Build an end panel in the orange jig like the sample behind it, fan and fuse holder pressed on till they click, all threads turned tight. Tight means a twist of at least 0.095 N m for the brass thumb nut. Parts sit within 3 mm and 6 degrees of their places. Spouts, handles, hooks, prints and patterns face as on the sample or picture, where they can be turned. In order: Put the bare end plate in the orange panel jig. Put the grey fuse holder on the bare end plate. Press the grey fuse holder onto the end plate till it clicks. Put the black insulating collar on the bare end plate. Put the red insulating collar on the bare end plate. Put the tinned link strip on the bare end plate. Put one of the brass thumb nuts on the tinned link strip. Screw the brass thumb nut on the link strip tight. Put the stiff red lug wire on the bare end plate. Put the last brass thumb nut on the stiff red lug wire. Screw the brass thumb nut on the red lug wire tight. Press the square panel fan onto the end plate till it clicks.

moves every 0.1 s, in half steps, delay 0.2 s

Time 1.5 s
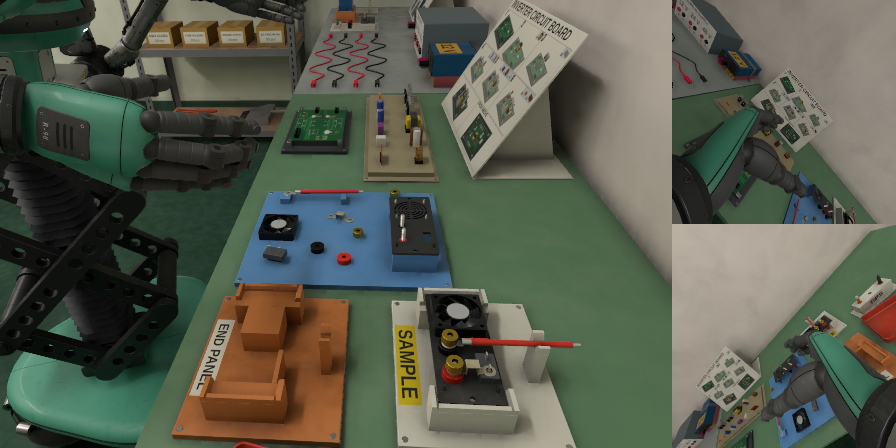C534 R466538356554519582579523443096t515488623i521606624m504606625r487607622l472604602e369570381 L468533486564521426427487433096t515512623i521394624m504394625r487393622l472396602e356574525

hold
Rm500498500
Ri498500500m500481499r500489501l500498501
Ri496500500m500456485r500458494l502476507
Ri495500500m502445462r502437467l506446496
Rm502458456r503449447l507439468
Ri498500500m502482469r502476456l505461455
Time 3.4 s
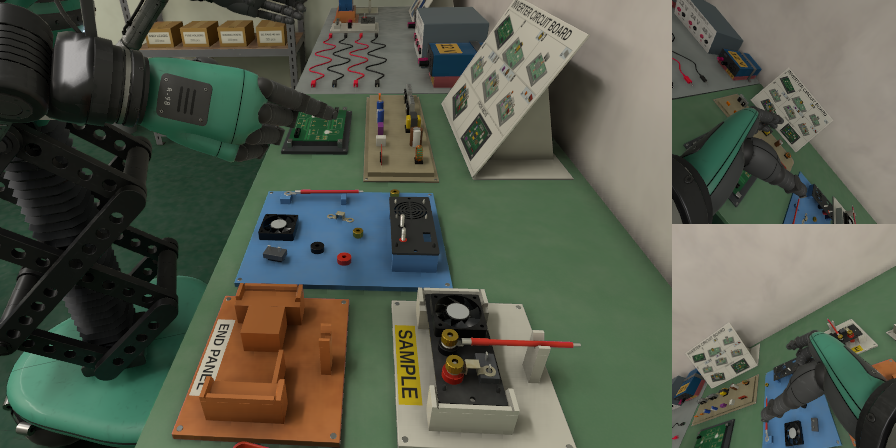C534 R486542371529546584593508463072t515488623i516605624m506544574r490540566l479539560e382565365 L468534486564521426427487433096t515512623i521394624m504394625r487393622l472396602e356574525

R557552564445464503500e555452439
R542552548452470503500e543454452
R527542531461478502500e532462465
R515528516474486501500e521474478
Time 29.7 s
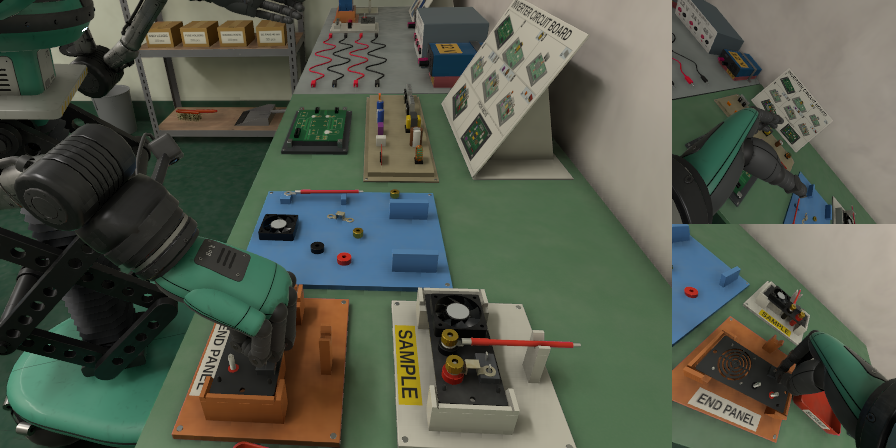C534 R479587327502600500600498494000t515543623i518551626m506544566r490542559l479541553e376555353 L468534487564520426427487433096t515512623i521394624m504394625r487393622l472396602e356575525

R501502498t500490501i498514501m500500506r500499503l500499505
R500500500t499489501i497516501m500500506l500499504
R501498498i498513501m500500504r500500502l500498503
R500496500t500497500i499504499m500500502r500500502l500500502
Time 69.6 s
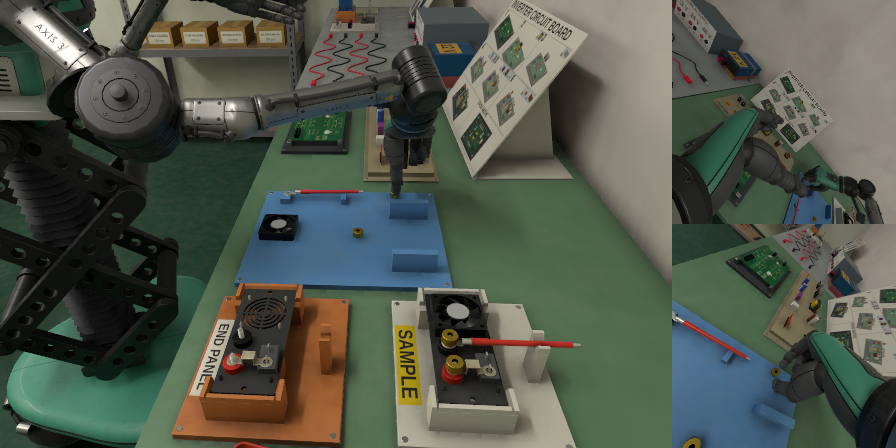C534 R520593419500600500506500600010t515529625i516564626m506544575r490540566l478539559e441546375 L468534486564521426427487433096t515512623i521394624m504394625r487393622l472396602e356574525

R501516503
R500508500
hold
hold
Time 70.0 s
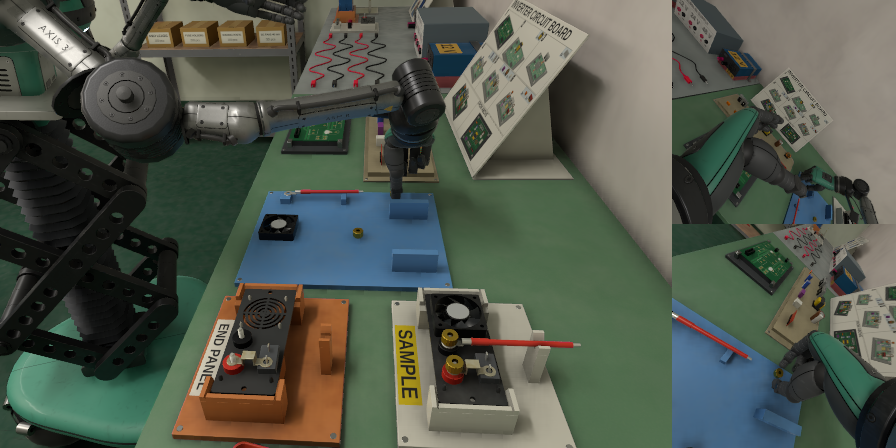C534 R520597420500600500506500600010t515529625i516564626m506544575r490540566l478539559e441547377 L468534486564521426427487433096t515512623i521394624m504394625r487393622l472396602e356574525

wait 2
Rt500506500i500494500
hold
Rt500506500i501493500
Rt500506499i500498499
Rt500505498i501493498
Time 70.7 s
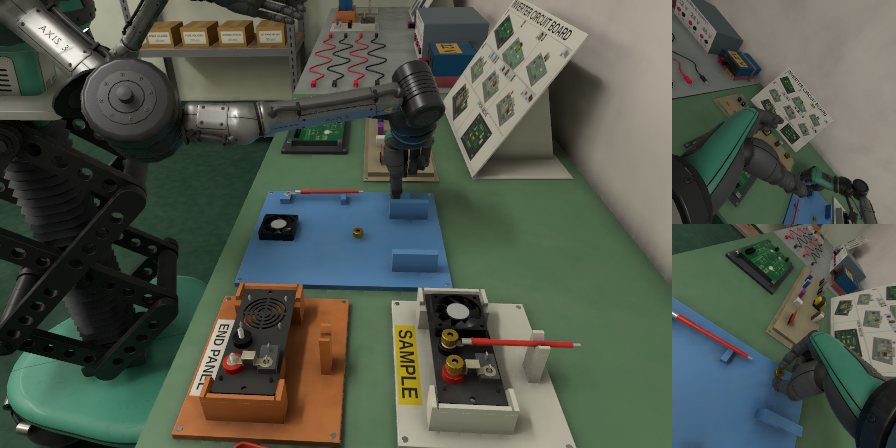C534 R520597420500600500506500600005t515532625i515561626m506543574r490540566l478539559e441547376 L468534486564521426427487433096t515512623i521394624m504394625r487393622l472396602e356574525

Rt501508497i502489496m500500497r500501498l501500498
Rt501509497i502487496r500500497
Rt500510497i502486495m500500497r500500497l501501497
Rt501512497m500500497r500500497
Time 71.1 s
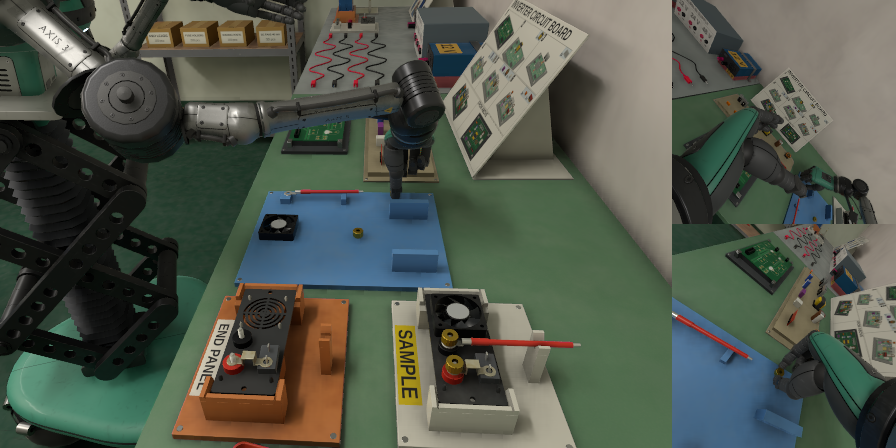C534 R520597420500600500506500600002t515535624i516560626m506544573r490540565l479539558e441547376 L468534486564521426427487433096t515512623i521394624m504394625r487393622l472396602e356574525

Rt501512496m500500497r500500497l501500498
Ri502488496m500500497r500500497l500500498
R498494499
R497484497m500500497r500500497l500500498
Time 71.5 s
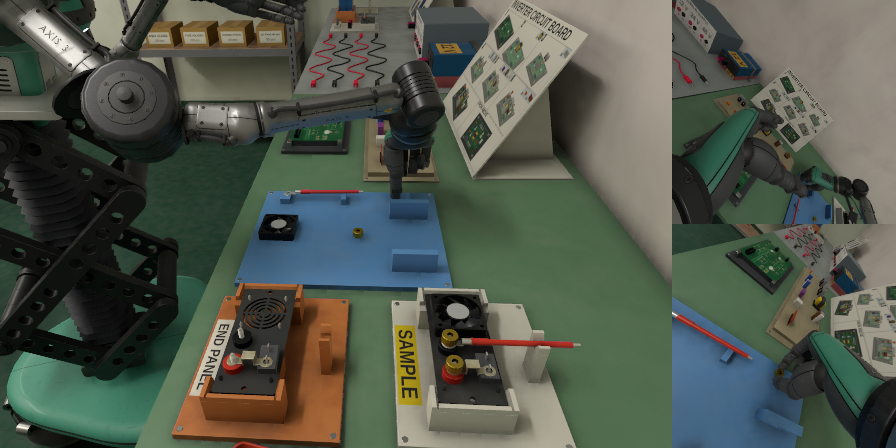C534 R520597420500600500506500600002t515534624i516558625m507544569r490540561l479540556e441547376 L468534486564521426427487433096t515512623i521394624m504394625r487393622l472396602e356574525

R496462492
R494438487m500500497r500501497l500501498
R485422471500498500500
R473424447500496500500m500500497l500501498
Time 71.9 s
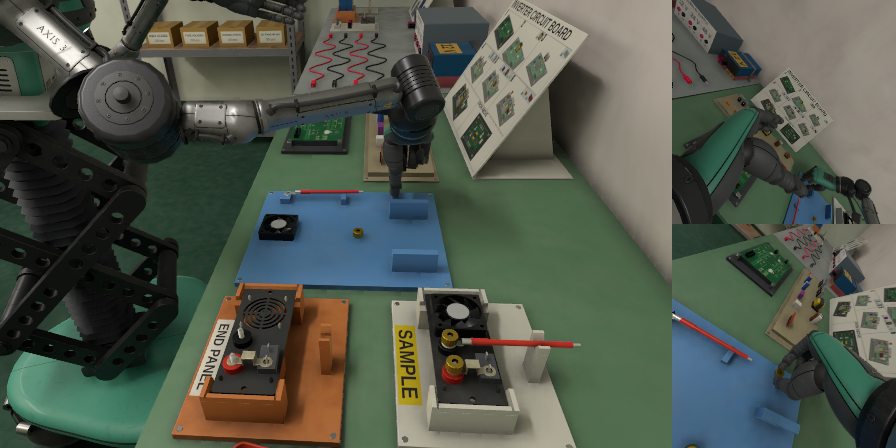C534 R519592419500600500506500600002t515534624i516559626m507544566r490540559l479540553e441545374 L468534486564521426427487433096t515512623i521394624m504394625r487393622l472396602e356574525

R460444423500494500500
R451470407502492501500m500501498r500501499l500501499
R446490399502490501500
R445498394499490502500
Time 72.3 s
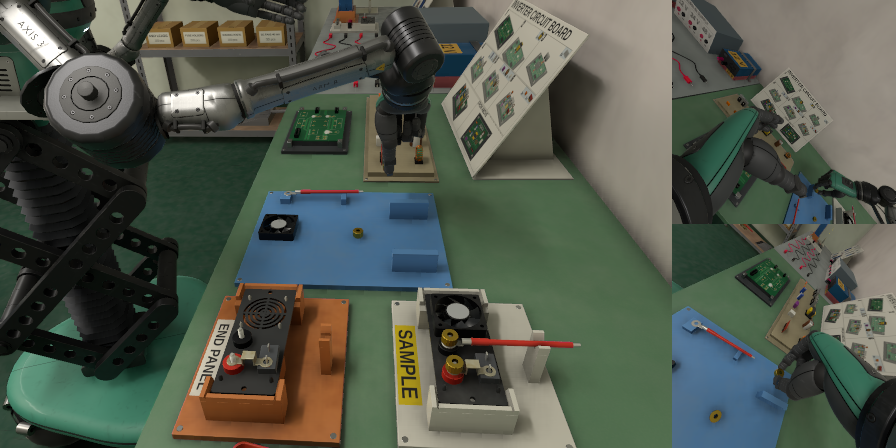C534 R513579408501600500503500600002t515534624i516559626m507544563r490541557l478541551e435543362 L468534486564521426427487433096t515512623i521394624m504394625r487393622l472396602e356574525

R445500394499490502500r499502499
R445500396499490502500
R447500397500492500500
R447500397500492500500
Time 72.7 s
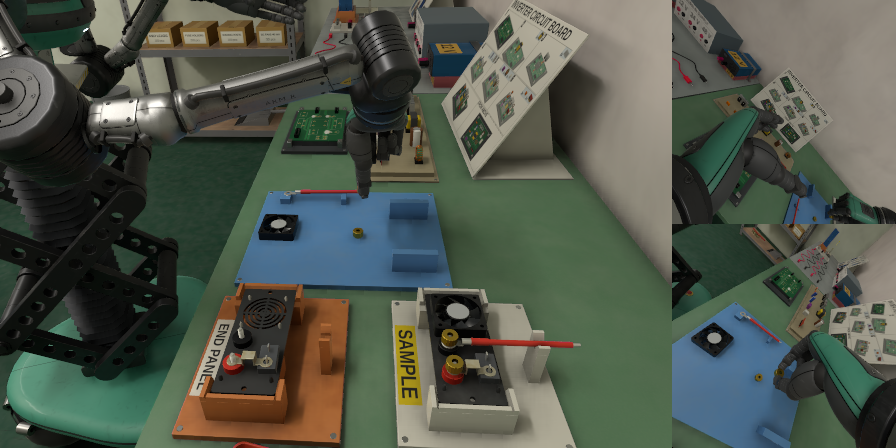C534 R502578386501600501496500600003t515534624i516559626m507545563r490543556l478542551e424539350 L468534486564521426427487433096t515512623i521394624m504394625r487393622l472396602e356574525

R445500396499490502500
R445500396499490502500
R445500394499490502500
R445500394499490502500
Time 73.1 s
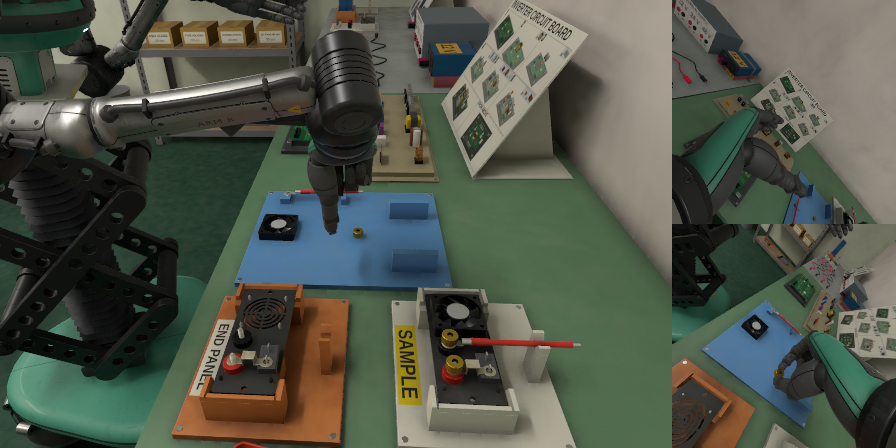C534 R491578366501600501489499599003t515534624i516559626m507545563r490543556l478542551e414534342 L468534486564521426427487433096t515512623i521394624m504394625r487393622l472396602e356574525

R445500396499490502500
R445502396499492502500e473474481
R449510402499492502500e481468482
R455520415497494501500e487478489
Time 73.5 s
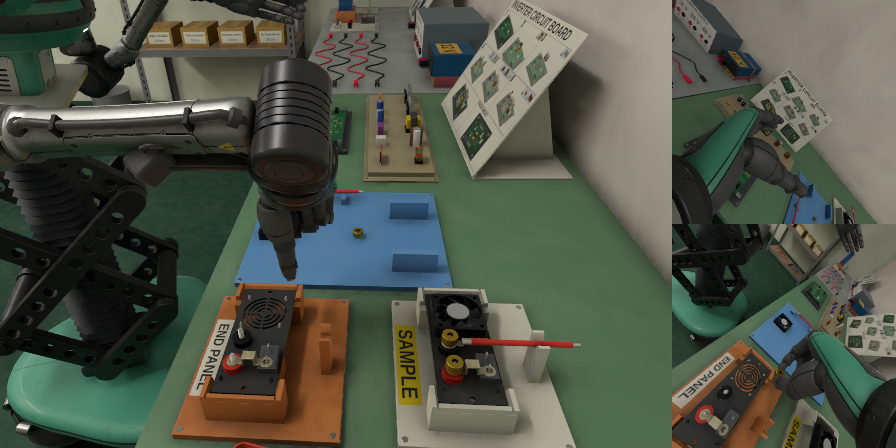C534 R480578345501600501483499599003t515534624i516559626m507545563r490543556l478542551e407530338 L468534486564521426427487433096t515512623i521394624m504394625r487393622l472396602e356574525

R464526435e493492495
R477524459
R487518478
hold
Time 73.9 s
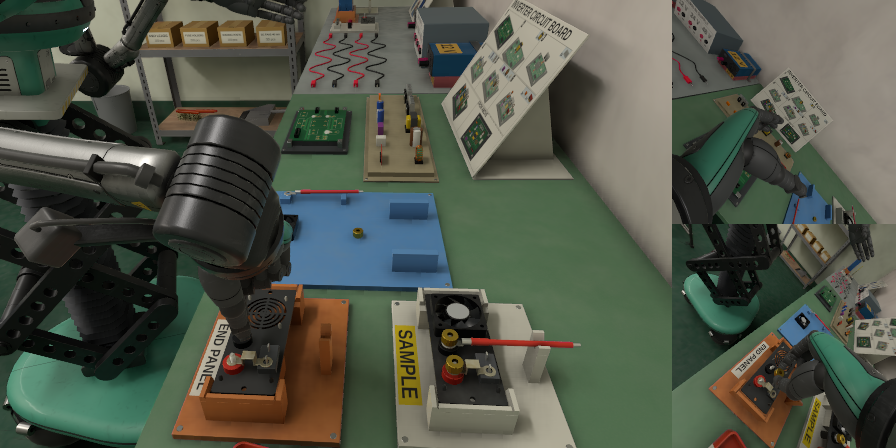C534 R472582329501600501480499598003t515534624i516559626m507545563r490543556l478542551e405527336 L468534486564521426427487433096t515512623i521394624m504394625r487393622l472396602e355574525

hold
hold
hold
hold
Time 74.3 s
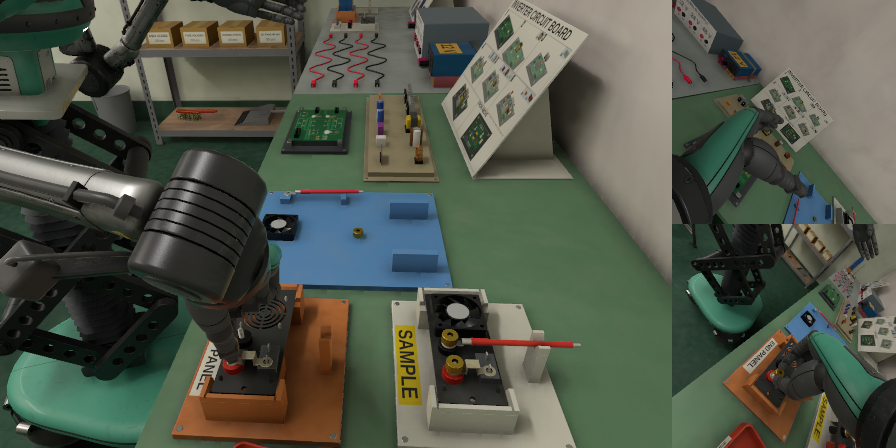C534 R471583327501600500480500598003t515534624i516559626m507545563r490543556l478542551e405527336 L468534486564521426427487433096t515512623i521394624m504394625r487393622l472396602e355574525

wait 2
R501502498
R501504498
R501506498500502500500
R500506500500508500500
R498506499500518500500
R498504499500526500500
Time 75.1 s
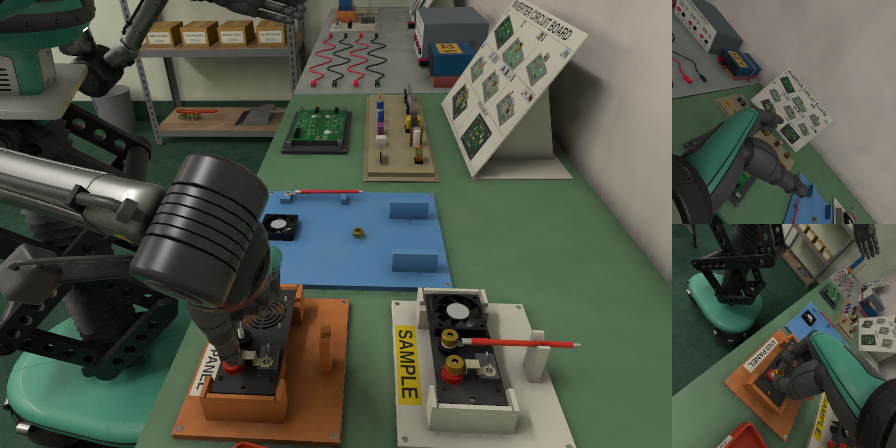C534 R471584327500600500481500598003t515534624i516559626m507545563r490543556l478542551e405528337 L468534486564521426427487433096t515512623i521394624m504394625r487393622l472396602e355574525

R500504500500532500500
R500506500500536500500
R500506500500540500500
R500504500500540500500
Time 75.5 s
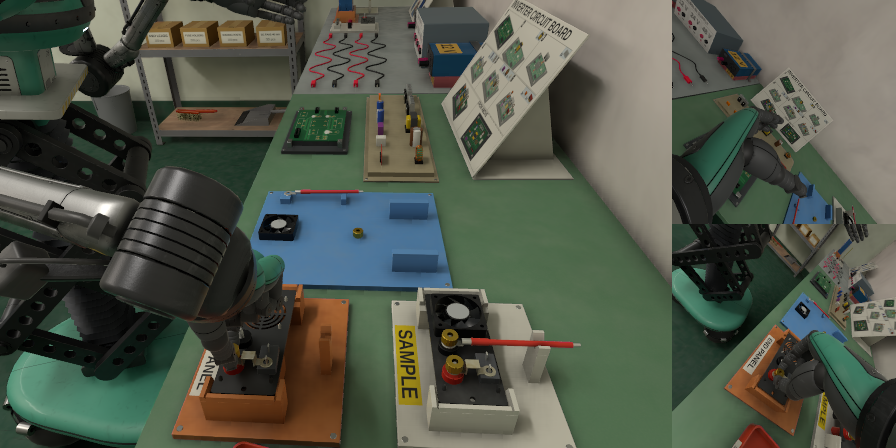C534 R471585327500600500496500600003t515534624i516559626m507545563r490543556l478542551e402530337 L468534486564521426427487433096t515512623i521394624m504394625r487393622l472396602e355574525

R500504500500540500500
R498504499500540500500
R498504499500540500500
R500504500500540500500t503512496e461516507
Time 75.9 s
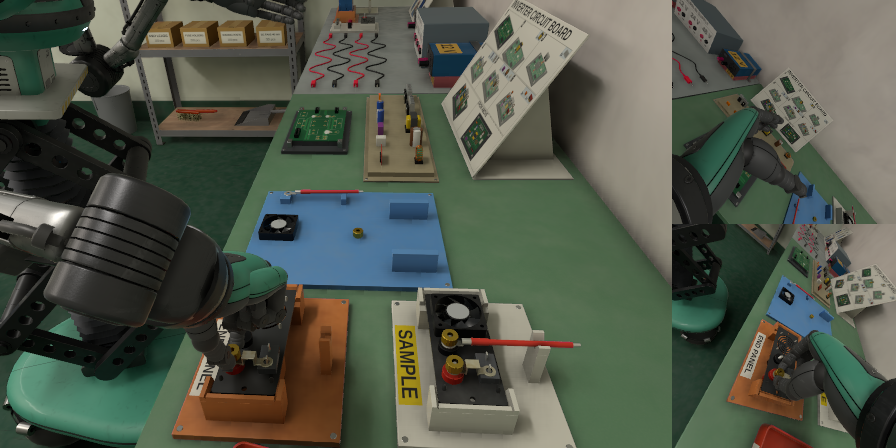C534 R471586327500600500527500596003t515534624i516559625m507545563r490543556l478542551e394536339 L468534486564521426427487433096t515512623i521394624m504394625r487393622l472396602e355574525

R500504500500538500500
R500502500500536500500
R500502500500524500500
hold
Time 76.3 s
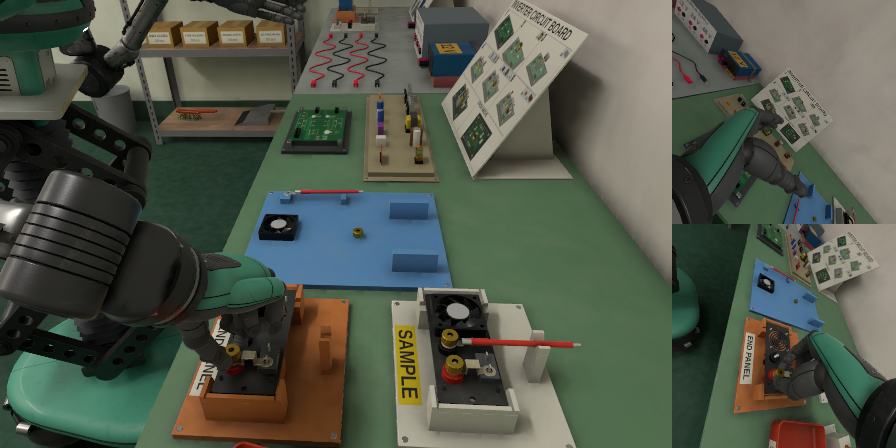C534 R471586327501600500553499585003t516534624i516559625m507545563r490543556l478542551e386539340 L468534486564521426427487433096t515512623i521394624m504394625r487393622l472396602e356574525

hold
Rt500509498i501491498
Rt500503499i500497499
Rt500499500i500501500
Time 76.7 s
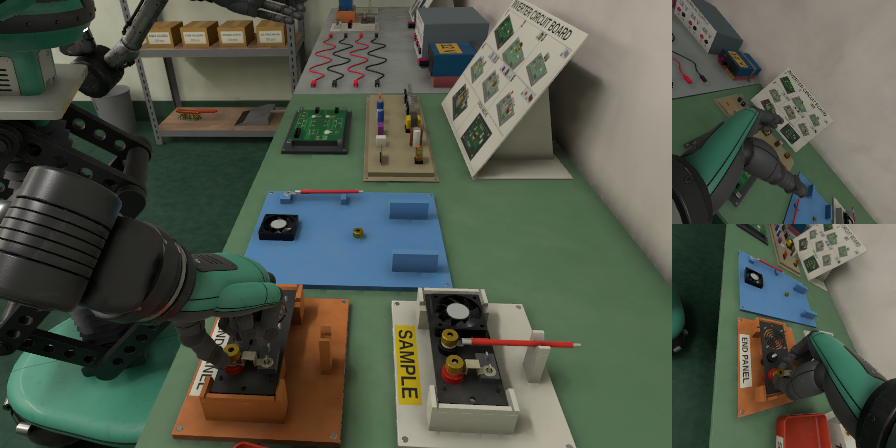C534 R471586327501600500559499581003t516534624i516559626m507545563r490543556l478542551e385540341 L468534486564521426427487433096t515512623i521394624m504394625r487393622l472396602e356574525

Rt500499500
R499504502500500500500t500498500i500502500
Ri500502500
Rt501498500
R500498500
Rt499500500i500502500m500500502r500499502l500499501
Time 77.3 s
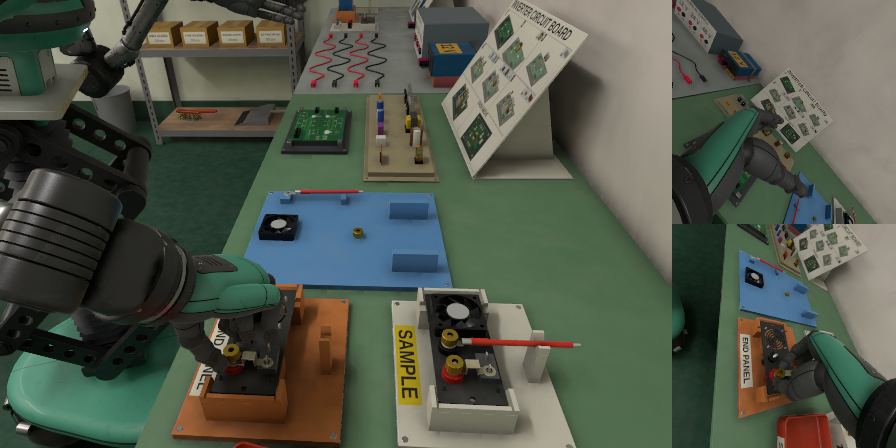C534 R471586327501600500559499581007t516531624i516561626m507545563r490543556l478542551e385540341 L468534486564521426427487433096t515512623i521394624m504394625r487393622l472396602e356574525

R500492500t499500500m500499507r500498506l501498505
R500488500m500499505r500498504l501499504
R500480500t499500500m500499507r501497504l501498504
R500476500m499500505r500499505l501499504
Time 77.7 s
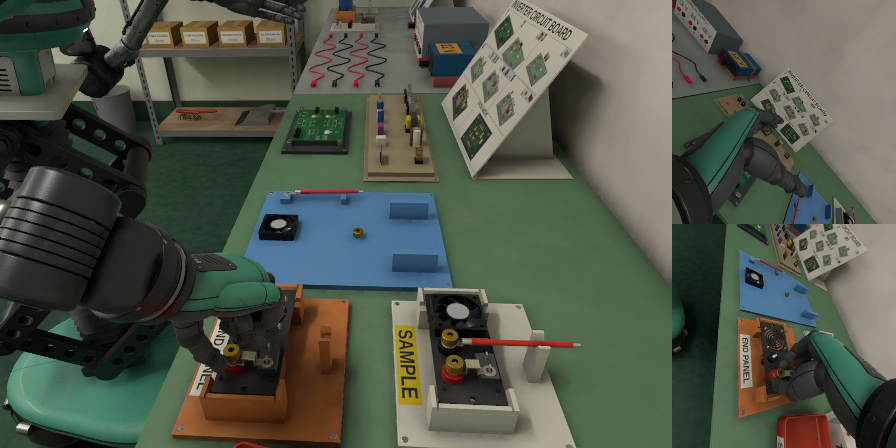C534 R471586327501600500559499581008t516531624i516564626m507544567r490541559l478540554e385540341 L468534486564521426427487433096t515512623i521394624m504394625r487393622l472396602e356574525

R500482500m499500505l500499504
hold
Rr500500502
Rr500500501
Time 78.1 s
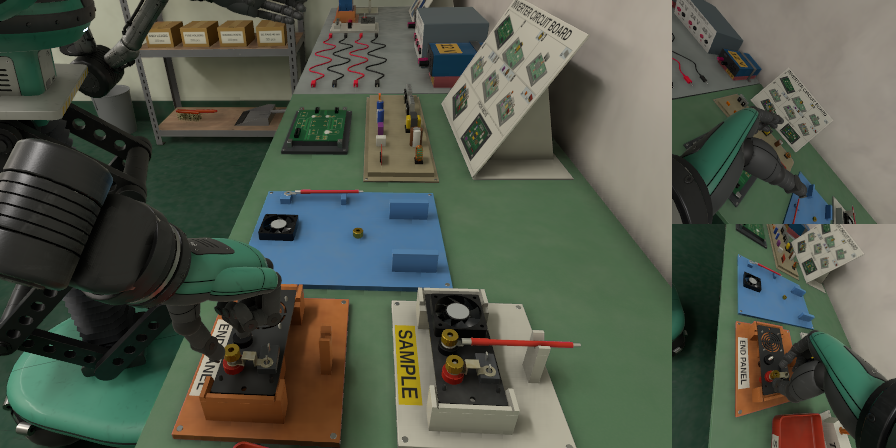C534 R471582327501600500559499581008t515530624i516564626m506544574r490540566l478539559e385540340 L468534486564521426427487433096t515512623i521394624m504394625r487393622l472396602e356574525

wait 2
R499498502487458506500t500505500i500494500
R500496504475418510500
R503494503469398510500t500505500i500493500
R500498504467400507500t500504500i501493500
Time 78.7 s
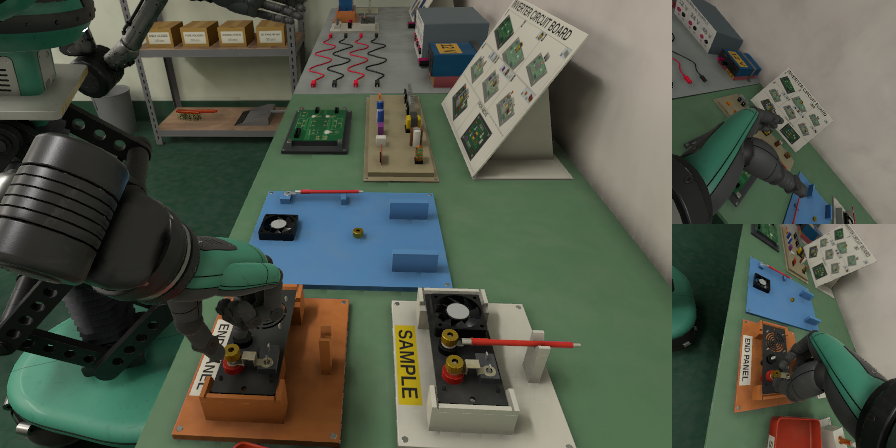C534 R471582327499600492535508593003t515534624i516560626m506544574r490540566l478539559e390535338 L468533486564521426427487433096t515512623i521394624m504394625r487393622l472396602e356574525

R496500505468400501500t500504500i501493500e527454484
R494500504468398494500t500504500i501494499
R494500504471398487500t500505500
R494500504472400483500t500505500
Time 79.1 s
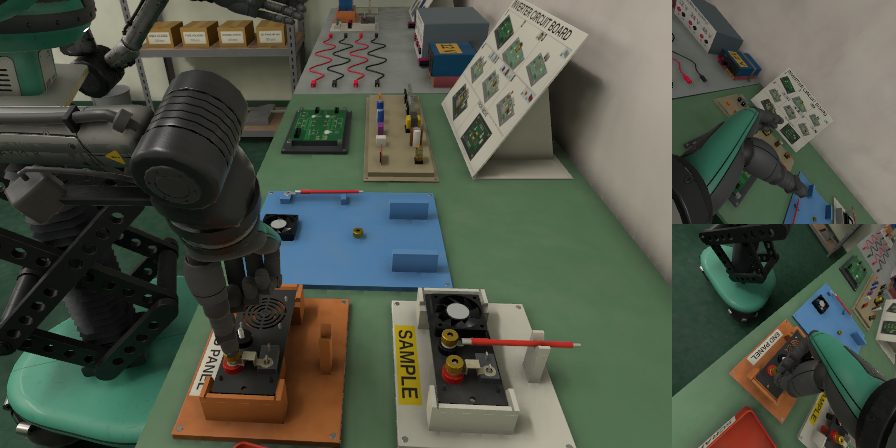C534 R471582327512595471467531589000t515538625i517551626m506544574r490540566l478539559e397526334 L468534486564521426427487433096t515512623i521394624m504394625r487393622l472396602e356574525

R493502502476400478500t500505499i500496499
R492500499481406476500i501495498m500500498r500501498l501501498e442508502
R494498498489438483500m501500497r500500497
Rt501505498r500500497l501501498
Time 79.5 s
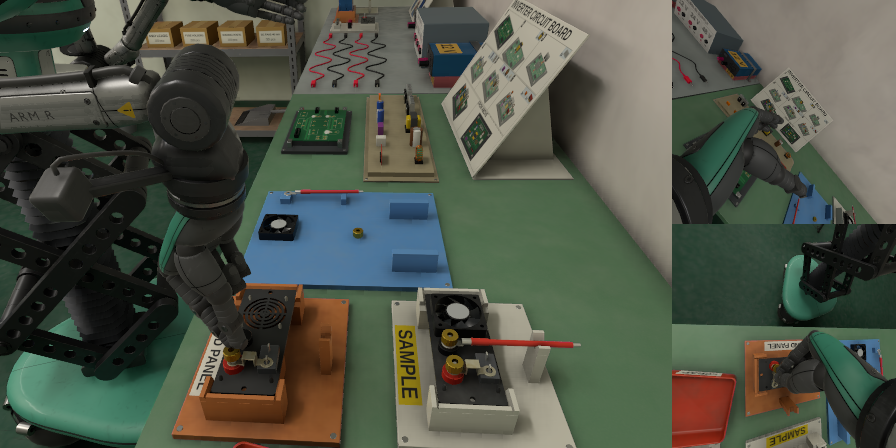C534 R471582327545586475426551543000t515540625i517551626m506544573r490540565l478539559e388527334 L468534486564521426427487433096t515512623i521394624m504394625r487393622l472396602e356574525

R502500501498496499500m500500497r500500497l500500498
Rr500501498l500500498
Rt500504499m500500498r500501498
hold
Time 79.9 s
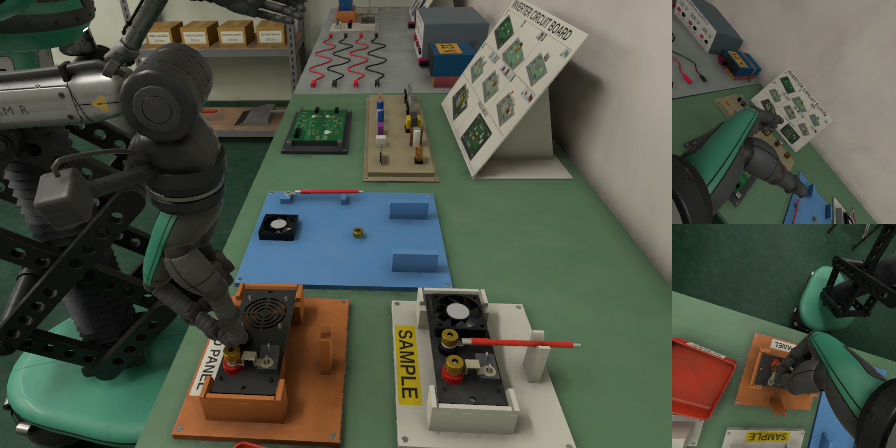C534 R471581327550584479423555533000t515540624i517551625m506544570r490541562l479540556e386527334 L468534486564521426427487433096t515512623i521394624m504394625r487393622l472396602e356574525

hold
R500504500t500504498i500496499
R500510500
R497518501
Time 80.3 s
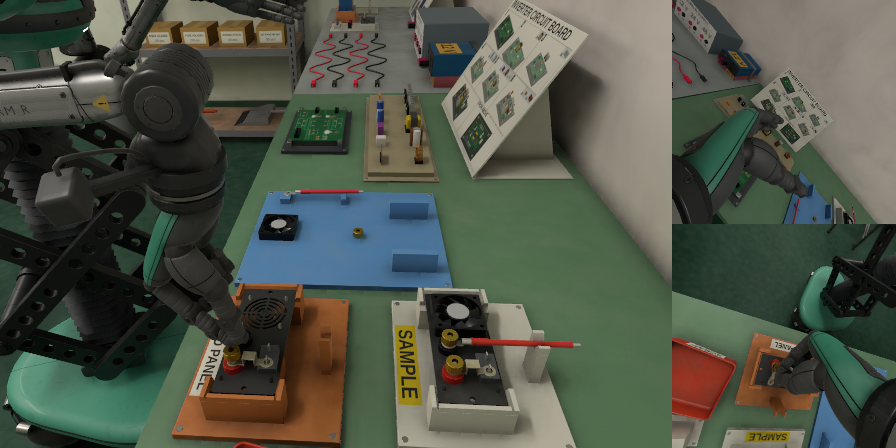C534 R471582327550584479423555533000t515540625i517552626m507544569r490541561l479540555e386527334 L468534486564521426427487433096t515512623i521394624m504394625r487393622l472396602e356574525

R497520503500508500500t501503499
R500518504500548500500i501498499
R507514505502594501500i501499499
R512512502502620501500
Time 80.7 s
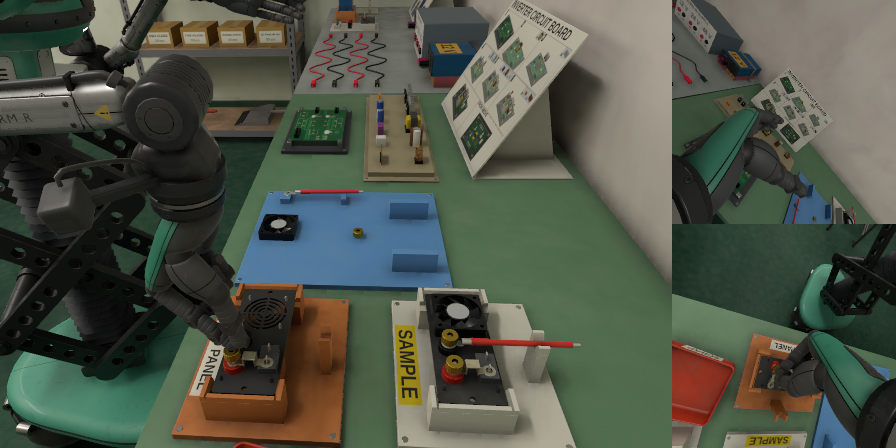C534 R471584328548583473428555542000t515536625i517546624m507544569r490541561l479540555e386528335 L468533487564521426427487433096t515512623i521394624m504394625r487393622l472396602e356574525

R513512499502626501500t500506498
R512510496502626501500e531506503
R511510493502626501500i500501501
R508510490500626500500
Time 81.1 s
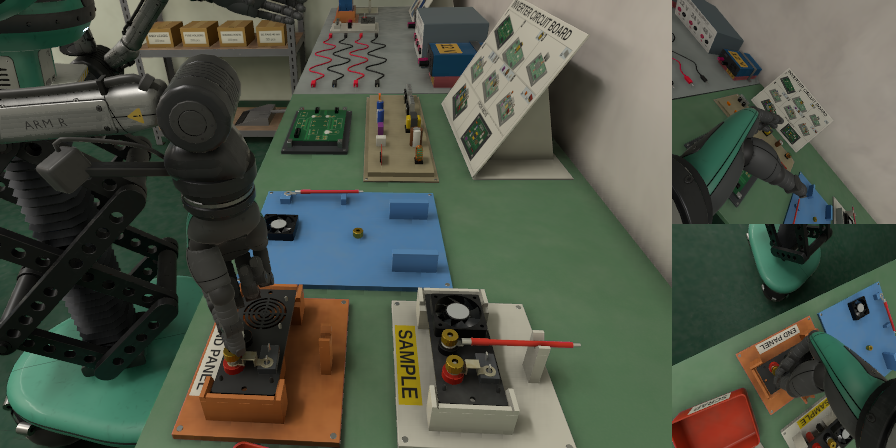C534 R472584328511584447483554582000t514536625i518546623m507544569r490541561l479540555e392530336 L468534487564521426427487433096t515512623i521394624m504394625r487393622l472396602e356574525

R507510488500626500500t501505498i500502501
R505510487500626500500
R500510487502626501500i500503500
R499510487500626500500t500505498e497518507
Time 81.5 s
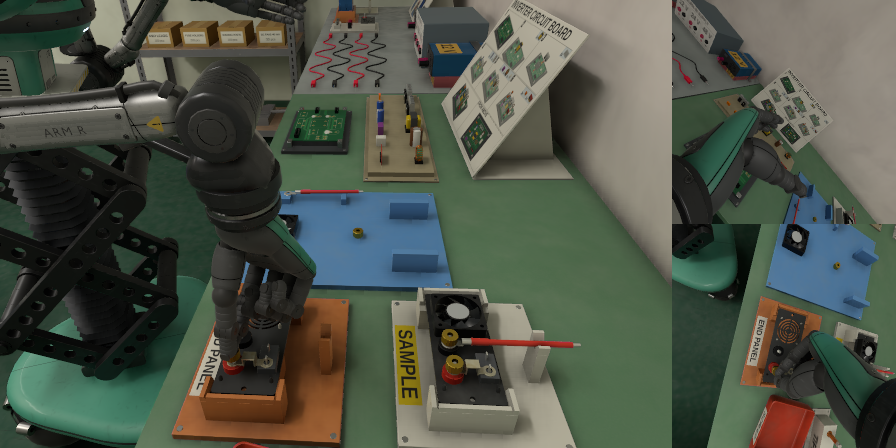C534 R473584327471584454545554571000t514535625i518546624m507544569r490541561l479540555e396532336 L468534487564521426427487433096t515512623i521394624m504394625r487393622l472396602e356574525

R496508488500626500500
R493508489500626500500i500503501
R491508490500626500500
R490508492500626500500
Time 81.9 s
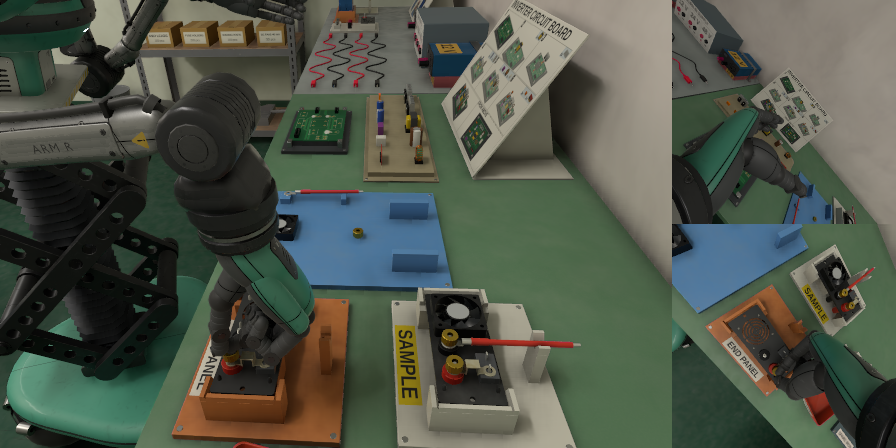C534 R472584326446584499584554503000t514536624i518546623m507544569r490541561l479540555e396536339 L468534486564521426427487433096t515512623i521394624m504394625r487393622l472396602e356575525

R489508494501626503500
R488508498501626503500t500504499e480534520
R487508500499626502500e480536525
R488508504499626502500i500503501e483540530
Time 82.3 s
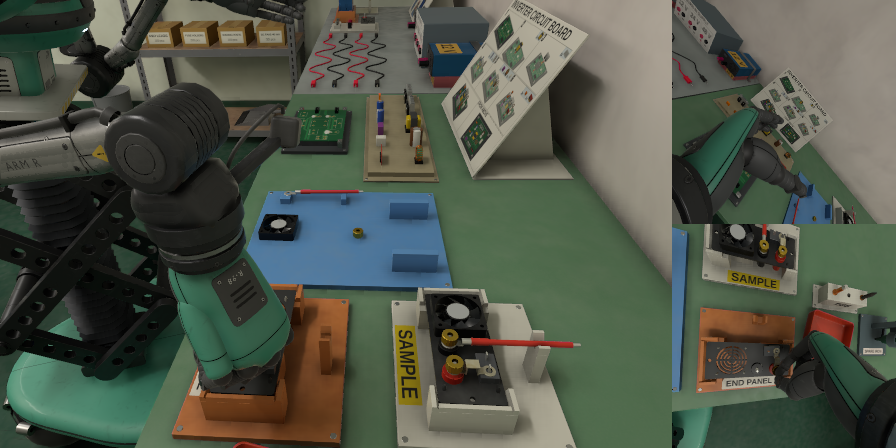C534 R471584325464584541556554438000t514536624i518547623m507544569r490541561l479540555e393543342 L468533486564521426427487433096t515512623i521394624m504394625r487393622l472396602e356575525

R489508507502626501500e483532523
R489508507502626501500e470502500
R491508507501618503500e465474480
R495508507501578503500e477472481
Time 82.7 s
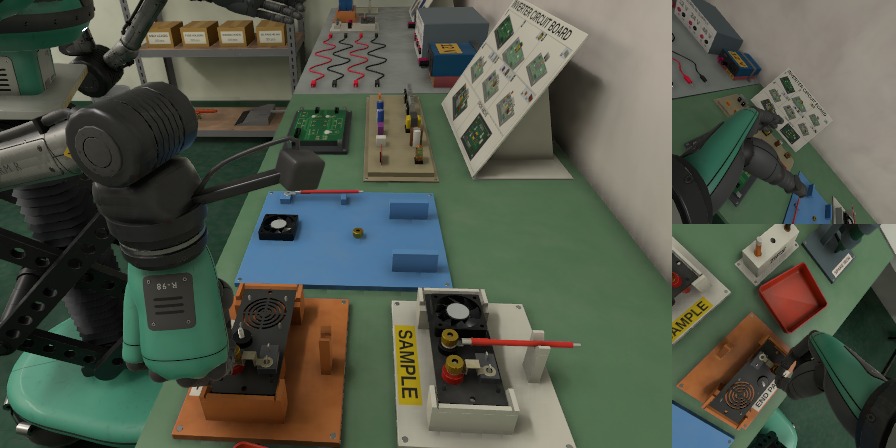C534 R470584326509584554488555417000t514536624i518547623m507544569r490541561l479540555e388548346 L468534486564521426427487433096t515512623i521394624m504394625r487393622l472396602e356574525

Rt500503499e493486491
hold
hold
R504508501500502500500
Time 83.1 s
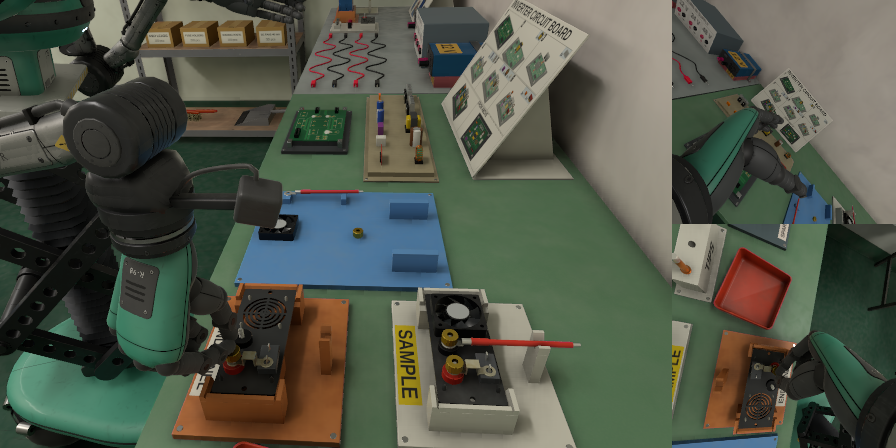C534 R470584326526584548461555426000t514536624i519547623m507544569r490541561l479540555e385544343 L468533487564521426427487433096t515512623i521394624m504394625r487393622l472396602e356574525

hold
R504506501
R505494504e502486490
R507480505502494501500e501472481 L503500499
R508480501500456500500e502462477
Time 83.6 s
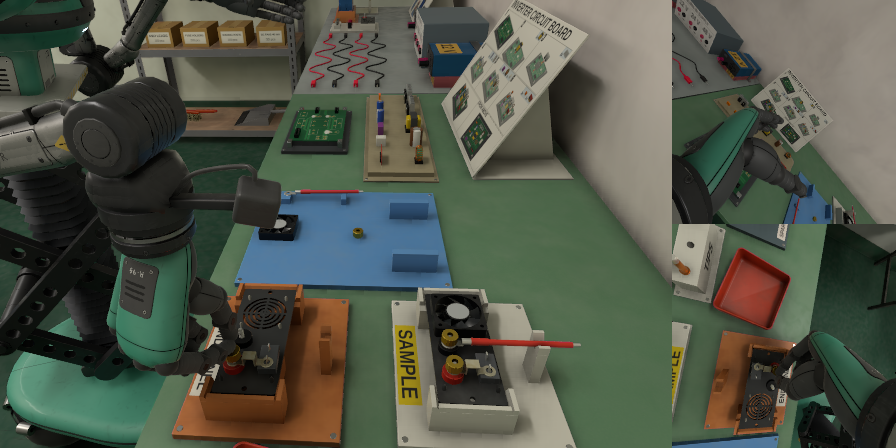C534 R470584326527584548460555426000t514536623i519547623m507544569r490541561l479540555e385544343 L468533487564521426427487433096t515512623i521394624m504394625r487393622l472396602e356574525

R509488499500410500500t501505498i501497499e508460478
R507496498500382500500t501506498i501496499m500500498r500501499l500501499e512460479
R507500498500376500500t501493501i499508502m500500506r500499505l500499504
R509500499498376499500t500495501i499505502
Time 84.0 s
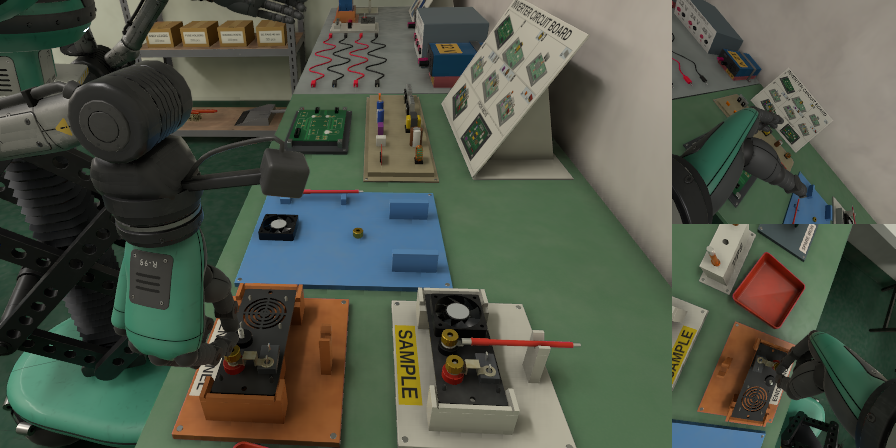C534 R471581327505584555493555417000t514539623i519550624m507544569r490541561l479540555e386536338 L468533486564521426427487433096t515512623i521394624m504394625r487393622l472396602e356574525

R510500502498376499500r500499505
R507498505500374500500t500499501
R506498507500374500500t500500501i499498500
R504500506501376498500t500501501i499498500
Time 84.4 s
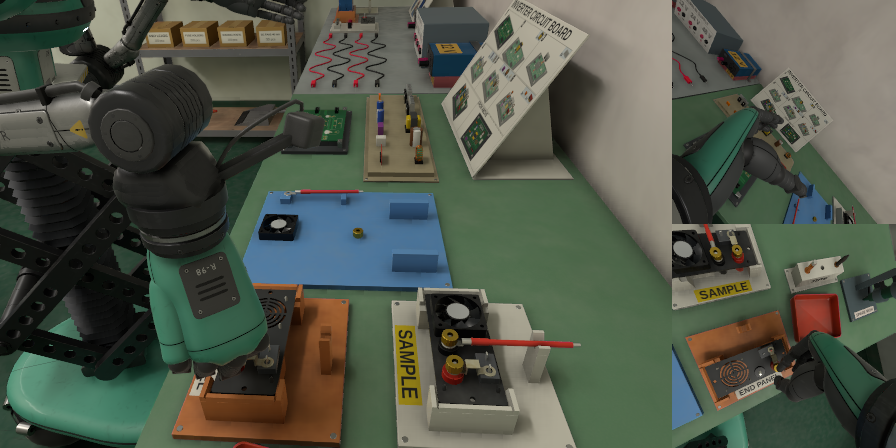C534 R471581326462584539559555440000t514534623i518555626m507544574r490540566l478539559e391530335 L468534486564521426427487433096t515512623i521394624m504394625r487393622l472396602e356574525

R504500508501376498500t500503500i499497499
R501500509500376500500t501504500
R500500511500376500500t501504500
R498498510501376498500t500504500e504486495
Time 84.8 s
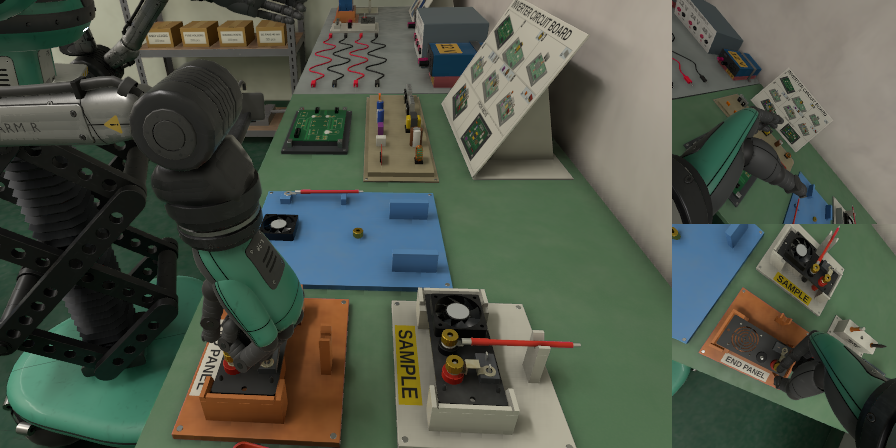C534 R471581326446584496583555507000t514536624i517552626m507544575r490540566l478539559e395526334 L468534486564521426427487433096t515512623i521394624m504394625r487393622l472396602e356574525

R495498507501374498500t500504500i500499500e498486495
R493500506500374500500i500499500
R493500506500376500500t501505499i501495499m500500499r500500499
R492500505500376500500t501509497i501490497m500500497r500500497l501501498
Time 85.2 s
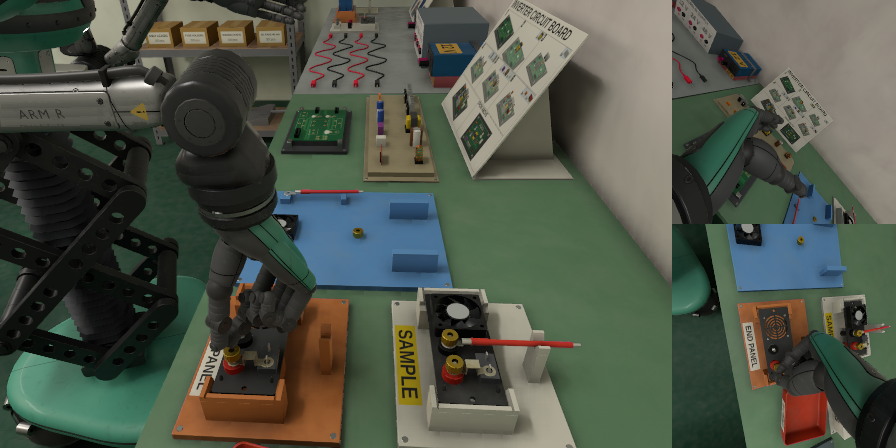C534 R471581326469584456548554569000t515540625i517553626m507544575r490540566l478539559e395524334 L468534486564521426427487433096t515512623i521394624m504394625r487393622l472396602e356574525

R491500501500376500500t501510497l501501497
R490502498500376500500t501505498i501495498m500500497r500500497e480492497
R490504498500376500500m500500497r500500497l500500498
R493504497500376500500t501505498m500500497l500500498
